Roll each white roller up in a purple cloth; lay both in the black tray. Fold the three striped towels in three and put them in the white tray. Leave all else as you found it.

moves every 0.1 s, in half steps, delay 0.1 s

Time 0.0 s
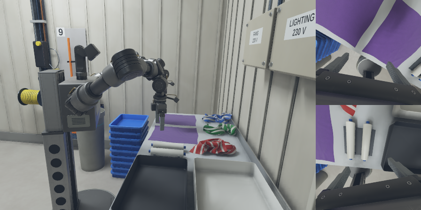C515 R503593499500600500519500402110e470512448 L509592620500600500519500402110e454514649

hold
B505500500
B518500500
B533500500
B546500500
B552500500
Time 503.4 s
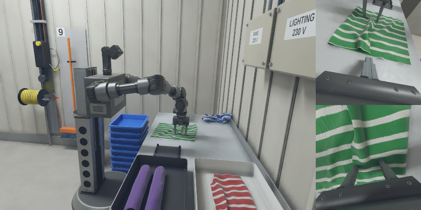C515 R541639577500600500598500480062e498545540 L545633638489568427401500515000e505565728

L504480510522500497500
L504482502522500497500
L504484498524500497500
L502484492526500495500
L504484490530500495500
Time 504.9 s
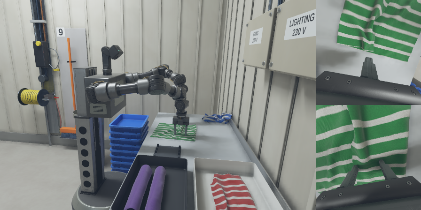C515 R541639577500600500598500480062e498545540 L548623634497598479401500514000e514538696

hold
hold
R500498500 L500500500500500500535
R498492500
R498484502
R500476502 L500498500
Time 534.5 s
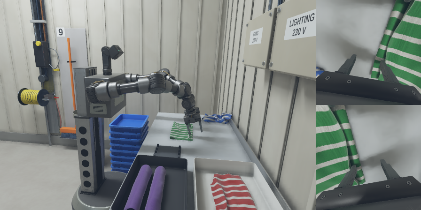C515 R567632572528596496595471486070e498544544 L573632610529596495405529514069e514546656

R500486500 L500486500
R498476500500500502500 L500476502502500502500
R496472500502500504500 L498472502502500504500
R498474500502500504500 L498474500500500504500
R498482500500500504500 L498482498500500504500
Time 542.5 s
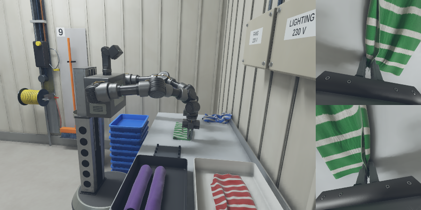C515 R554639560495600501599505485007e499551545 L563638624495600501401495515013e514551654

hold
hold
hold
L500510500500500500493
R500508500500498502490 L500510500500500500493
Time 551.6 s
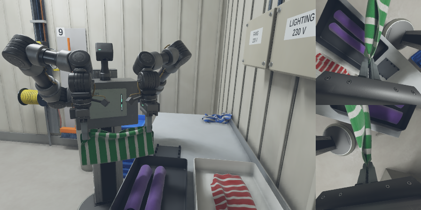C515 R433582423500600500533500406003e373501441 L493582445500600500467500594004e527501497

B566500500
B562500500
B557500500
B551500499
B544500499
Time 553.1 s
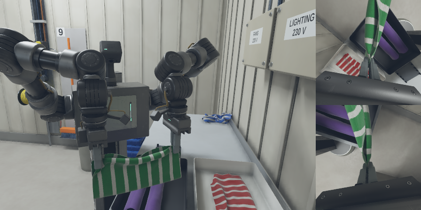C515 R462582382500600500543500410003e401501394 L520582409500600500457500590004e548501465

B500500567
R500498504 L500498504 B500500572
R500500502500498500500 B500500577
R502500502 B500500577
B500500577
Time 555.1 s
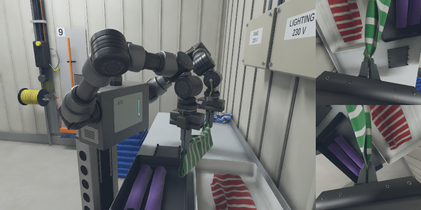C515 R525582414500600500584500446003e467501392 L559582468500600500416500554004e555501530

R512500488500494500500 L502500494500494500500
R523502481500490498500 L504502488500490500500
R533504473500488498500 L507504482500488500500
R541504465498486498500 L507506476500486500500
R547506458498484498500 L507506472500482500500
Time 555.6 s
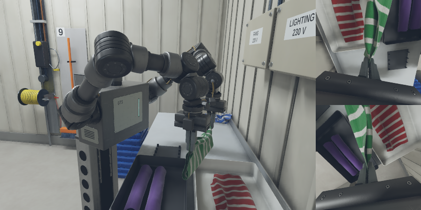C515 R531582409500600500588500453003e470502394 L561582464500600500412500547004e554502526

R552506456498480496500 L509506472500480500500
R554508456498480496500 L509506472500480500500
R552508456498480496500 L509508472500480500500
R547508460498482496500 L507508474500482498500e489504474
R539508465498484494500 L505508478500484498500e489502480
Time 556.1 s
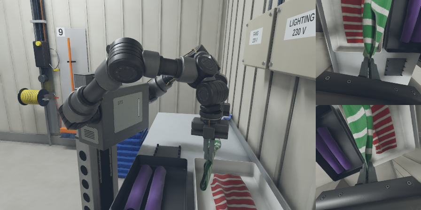C515 R545584397503600500595497469003e479507399 L563584457500600500405500531004e553505519

R531510471498486494500 L503508482498486500500e495504484
R525516475498488496500 L500514486498488500500e502512486
R521522481498488496500 L500522488498490498500
R519532483498490496500 L500532490500490498500
R515538482498490494500 L500540490500490498500
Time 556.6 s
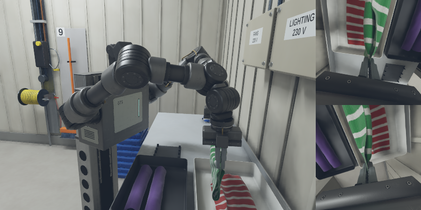C515 R551589392507600499598493480003e482511399 L564589453501600500402501521004e553508515

R513544484498492494500e507532474 L500544492500492496500
R510548488498492496500e507540472 L500548494498492496500
R510546490e509540478 L500544494
R510542494500496498500e509534484 L502542498500496498500
R508536496 L504536498
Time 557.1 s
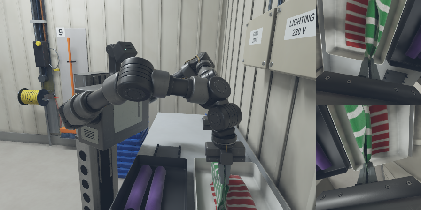C515 R554601388510600499598490485003e485520393 L564601452503600500401503515004e557515512

R506532498 L504534500
R506528498 L504530500
R506528500 L506528500
R512528500 L512526498
R516528499498500498500 L518528497500500502500
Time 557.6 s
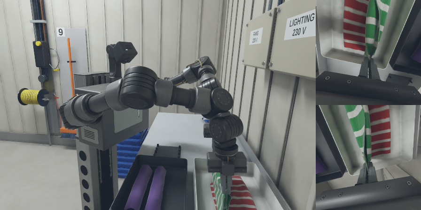C515 R556609388510599499598490485003e487526393 L566609451504600500401503515004e559520511

R524528497498500496500 L524528495
R530526495498500494500 L530528495500500502500
R534528495500500494500 L534528495500500504500
R538528493500500494500 L538526495
R538526493498500494500e527540517 L538526495500498504500
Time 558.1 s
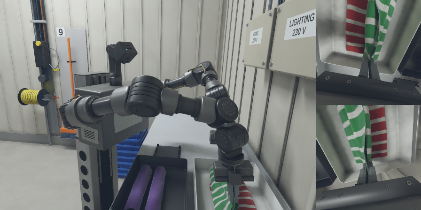C515 R564616387514599498598486485003e492533395 L573616450500600500401500515004e561526509

R538522493498500494500 L538524493500500504500
R532520495498500494500 L534520495500500504500
R528516495498500494500 L528516495500500504500
R522510497 L520510497
R514506498 L512506498
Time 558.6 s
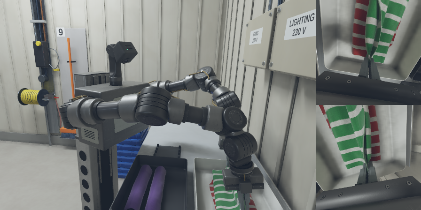C515 R572621386518598497597482485003e497541400 L581621449497600500401497515004e562532505

R508504498500500498500 L508502500
hold
L500500500
hold
hold
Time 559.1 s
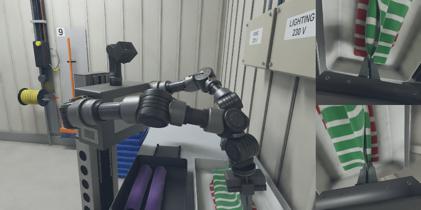C515 R573621385519598497597481485003e498542401 L582621449497600500401497515004e562532505

hold
R502500500500500500540 L502500500502500500540
R504500500500500500540 L504500500500500500540
R506502500500500498540 L506502498500500498540
R508502498498500496540 L508502498500500496533
R512502498498500494530 L512502498500500494500
R518504497498500492500 L518502497498500492500
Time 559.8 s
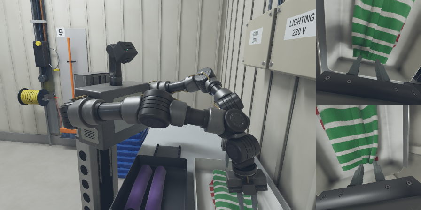C515 R574622385521598497597479485042e498543401 L584622449499600501401499515050e561533504

R524504497498500488500 L524504497498500490500
R530502497498500486500 L530504495496500488500
R530500495498500486500 L530502495496500486500
R528502495498500486500 L528502495498500486500
R522502497498500488500 L522502497498500488500
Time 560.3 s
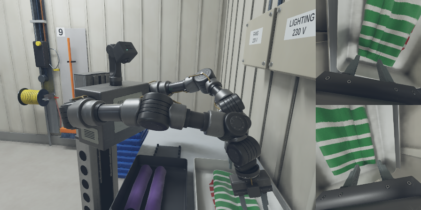C515 R581622384531595496594469486050e498545399 L591622448509600499402509515050e561534504

R514500496498500492500 L514500496498500492500
R506494498 L504494500
R498488502500500500500 L498486500
R488476504500500504500 L492476502
R482468503 L488468502
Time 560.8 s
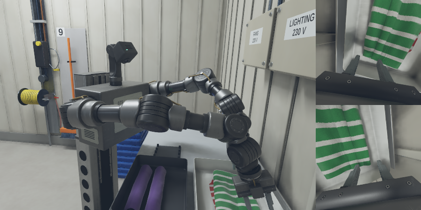C515 R583621384535594495593465486050e497544399 L593621447513599498402513515050e561532504

R480458505502500506500 L484460501500500502500
R478456505502500508500 L482456501
R478454507502500508500 L482454501502500502500
R478454507502500506500 L484454501502500502500
R478456505502500506500 L484456501
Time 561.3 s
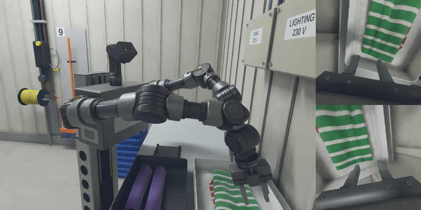C515 R578611385529596496594470486050e495535398 L589611448512599498402512515050e559525505

R480464503500500506500 L484462499500500504500
R486472504500500506500 L488472502
R492482504 L494482502
hold
R498498500 L498498500
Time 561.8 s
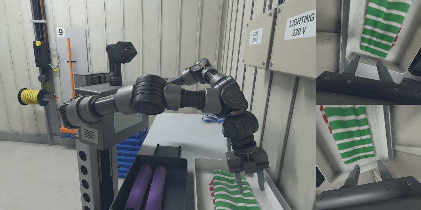C515 R574603386526597496596474486050e494531400 L586603448510599498402510515050e557521506

hold
hold
hold
R500510506 L500510496500500498500
R502522512500500498500 L496522488500500496500
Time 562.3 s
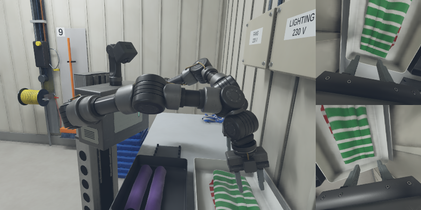C515 R574603386525597496596474485050e494531399 L586603447511599498402511515050e557521506

R501540518500500496500 L493540478498500492500
R503554524500500496500 L491554470498500488500
R503566532500500496500 L491566466498500486500
R503570536498500494500 L491570464496500486500
R503572534498500494500e500532486 L491570466496500486500
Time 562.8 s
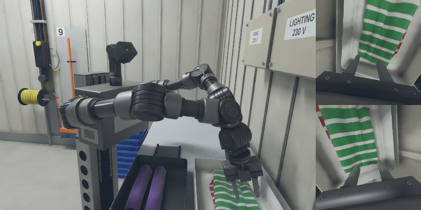C515 R575618393529596496595471486050e494538395 L584617440520598497403520515050e557530499

R503568530500500494500 L489566468496500486500
R501558524500500496500 L493556474498500488500
R499544516 L495544482498500492500
R502530508 L498530492498500494500
R502522504 L500520498
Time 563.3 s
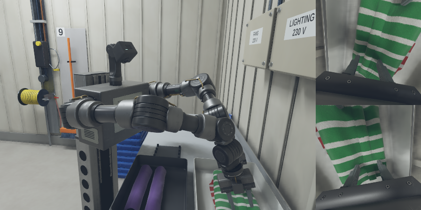C515 R575631398532595495594468486050e495545394 L583631434529596496405529514050e555539493

R502516500 L502514502
R502514500 L502512500500500498500
R502510498 L504510500
R504506498 L504506498
R508504498 L508502498
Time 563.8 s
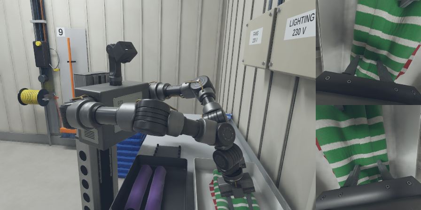C515 R576634398532595495594468486050e496548395 L583634434530595496406531514050e555542492

R512502498 L512502498
R516502499 L516502499
R518502499 L518500499
R516502499 L514500498
R512502498 L510500498
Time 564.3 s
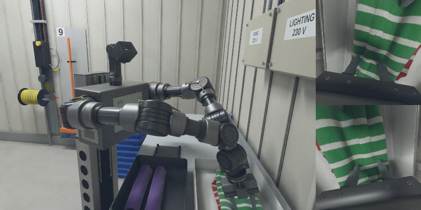C515 R579634398531595495594468486050e498549398 L587634434530595496406530514050e555543492

L506500498
hold
R502502500
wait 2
R500492500 L502492500
R500484500 L500482500
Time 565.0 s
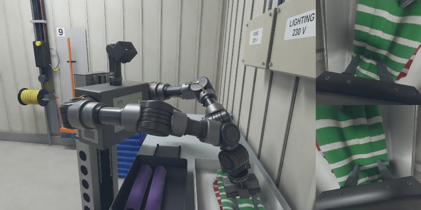C515 R580634398531595495594468486050e499549399 L588633434530595496406531514050e555543492

R500476500 L500476500
R500476500 L498478500
R500484500 L500486500
R500494500
hold
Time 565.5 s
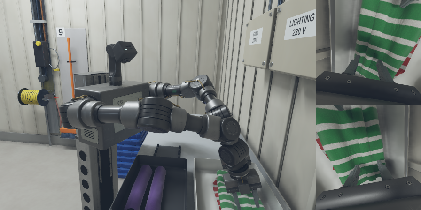C515 R580630398532595495594468486050e498547399 L588629433530595496406531514050e554540492

hold
hold
R496500500500500504463 L494500502500500504463
R490502502502500510500 L490500502502500508500
R484502503503498516500 L486502504502500514500
R480504503503500522500 L480504503503500520500
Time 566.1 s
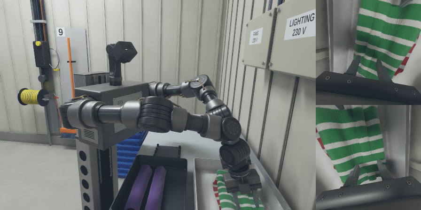C515 R579630398527596496595472486050e500547402 L586629434527596496405527514030e555541492

R476504503503500524500 L478504503503500524500
R478504505503500524500 L476506503503500524500
R480506503503500520500 L482506503503500518500
R488506504502500514500 L486508502502500512500
R492508502 L494510502502500506500
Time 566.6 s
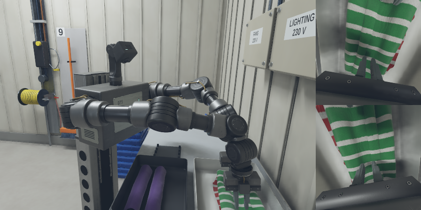C515 R574631399509600499599491485013e506552415 L581631434509600499402509515013e554543491

R496514502 L498514502
R498520500 L500518500
R500522500 L500520498
R502518500 L500520500
R500514500 L500514500
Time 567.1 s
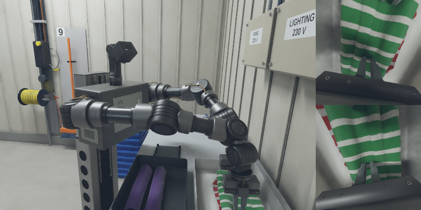C515 R573635399507600499599493485013e507555416 L581635434507600499401507515013e554547490

hold
hold
hold
hold
hold
hold
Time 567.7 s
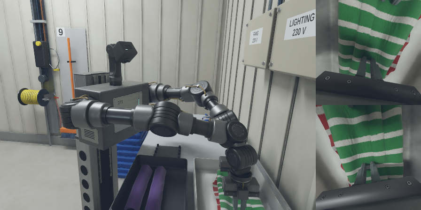C515 R573637399507600499599493485013e507555415 L581636434507600499401507515013e554547490

R504500500500500500532 L502500500500500500532
R506500500 L504500500
R508502500 L506502500
R506502498 L508502500
R504502498
hold
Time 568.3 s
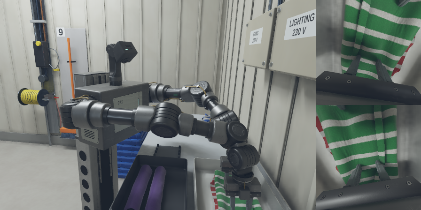C515 R575636399507600499599493485045e508558418 L582636434507600499401507515045e554548490

hold
hold
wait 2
R502502498500500500533 L504500498500500500533
R506502498 L506500498
R508502498 L506500498
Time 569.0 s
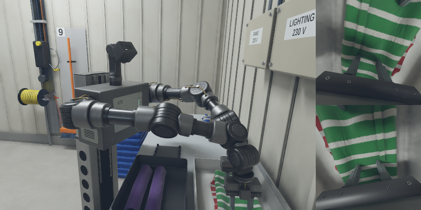C515 R575636399507600499599493485048e508558420 L583636434507600499401507515047e554548490

R506502500 L506500498
R504502500
hold
hold
hold
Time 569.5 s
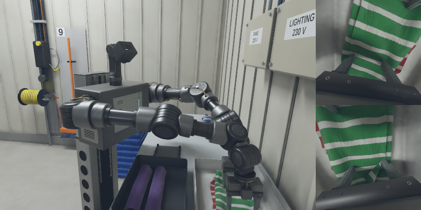C515 R576636398507600499599493485078e508560421 L583636434507600499401507515078e554548489

hold
hold
hold
R502496498e498488492
R502488498500500498500
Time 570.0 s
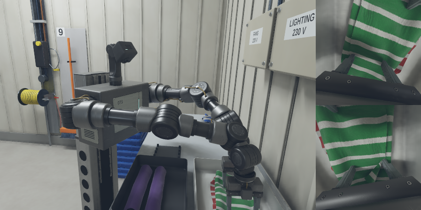C515 R576636398507600499599493485078e508559420 L583636434507600499401507515078e554548489

R502478498500500494500
R504470500498500492500
R502464500498500492500
R502464500498500492500
R498466494498500488500
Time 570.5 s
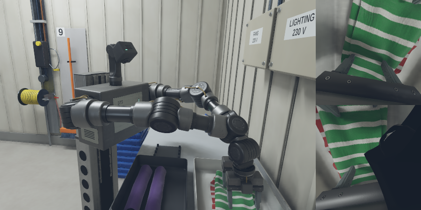C515 R577629398513599498598487485078e505550414 L583636434507600499401507515078e554548489

R498466490498500486500
R496470486499500484500
R496476490498500488500
R498486494498500492500
hold
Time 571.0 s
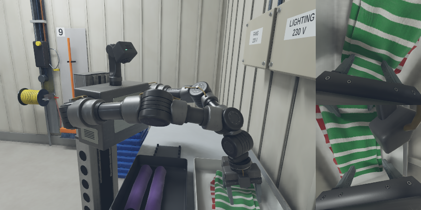C515 R576622396524597496596476486078e498541401 L583636434507600499401507515078e554548489

hold
hold
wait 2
R500496500 L502496500
R500492500 L500488500498500498500
R498488500 L500476500498500494500
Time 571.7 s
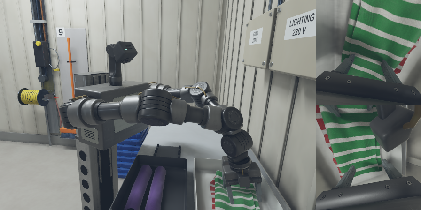C515 R576622396524597496596476486078e498541401 L584635434507600499401507515078e554548490

R496484502 L500466502498500494500
R496478502 L500458500500500494500
R496474500 L500454502500500494500
R492470498 L494446506
R484464495502500502500 L491438516e503444526
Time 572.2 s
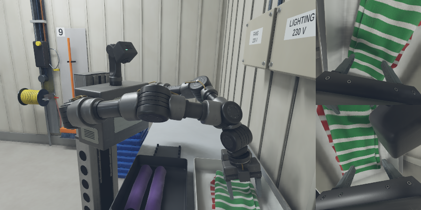C515 R575616396524597496596476486078e497537400 L583625434512599498402512515078e554539492

R476452493 L487426530500500498500
R472444491500500502500 L481416537
R470442489500500504500 L479414541
R470448489 L479422541500500500500
R476460491 L483442533
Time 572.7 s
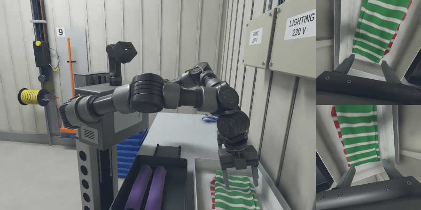C515 R568603393522598497597478485078e491528397 L579604443514599498402514515078e556523504

R484472491500500502500 L489460524e495462526
R492486496 L494480512e494476512
Le496488504
hold
hold
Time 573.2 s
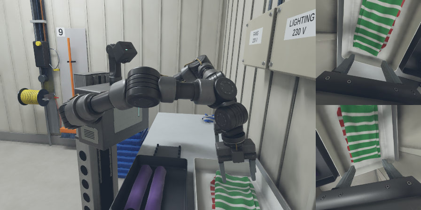C515 R566599392521598497597479485078e489525396 L577599446514599498402514515078e556517507

hold
R478494509502504504460 L492494512500506500467
R457488519504510506500 L485486526502512502500
R439480528504516508500 L479480539502516506500
R429478534504520508500e459468473 L472478545504518506500
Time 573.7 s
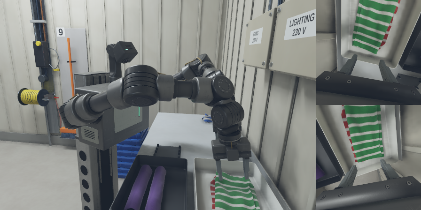C515 R559597395517598497596483479054e486522393 L575597451512599498403512522050e557515512

R421476535506522510500e455456480 L472476549504520506500
R415476537506524512500e452450486 L472476551504522508500
R411474539506524512500e452450490 L470476553504524510500
R413474539506524512500e454458488 L470476553504524508500
R417476537506522512500e458458497 L470476551504522508500
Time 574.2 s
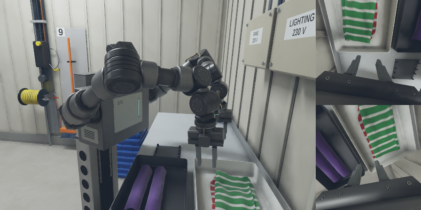C515 R538591405508600499591492459038e473511388 L567591464505600499409505541045e559509525

R423478535504520512500e464462499 L472478545502520508500e496470546
R433482530504518512500e470472499 L477480539502518506500e489466540
R445486524502516510500 L483484533502516504500e489474532
R468492513502510506500 L489492520
hold
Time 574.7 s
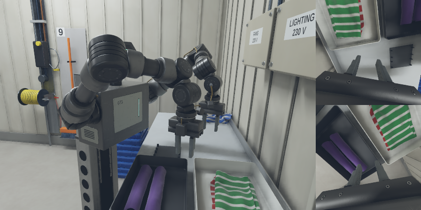C515 R523587411500600500584499446038e466505387 L562587473501600500416501554045e558503534

R500500500 L500500500500500502500
hold
hold
B500500498
B500500491
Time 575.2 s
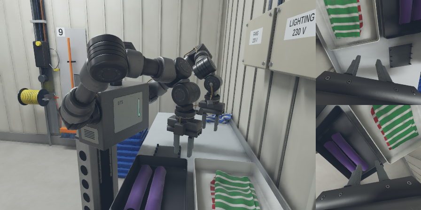C515 R523587411500600500584500446038e466505387 L562587473500600500416500554045e558503535

B500500481
B500500471
R496500498 L498500496 B500500462
B500500453
B500500445
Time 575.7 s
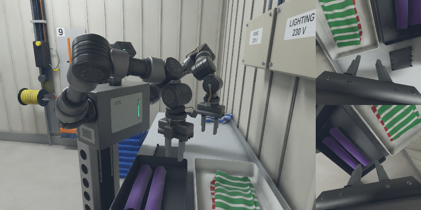C515 R510587402500600500578500437038e451505385 L557587458500600500423500563045e560503520

R498500498 B500500438
B500500431
L498500498 B500500426
B500500423
B500500420
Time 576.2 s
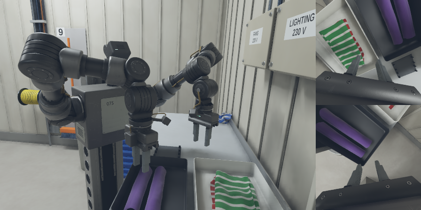C515 R480587386500600500559500419038e419505385 L539587429500600500441500581045e558503488

B500500418
B500500419
B500500419
B500500421
B500500425
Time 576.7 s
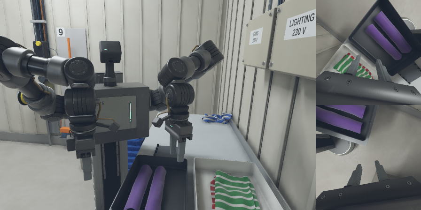C515 R442587379500600500532500405038e382505396 L511587402500600500468500595045e547503452

B500500429
B500500436
B500500443
B500500450
L502500502 B500500458
